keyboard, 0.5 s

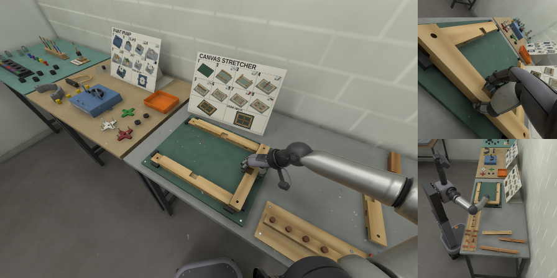R 158 553 304, -2 100 -2, -87 -1 50, 34, tips 12 15 104, 19 62 105, 4 62 105, -10 62 102. Base. Head -8 49. Camera 585, 0 76 65, 100 0 0

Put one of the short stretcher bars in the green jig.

> a1 f9 w1 x15 index 0 -1 0
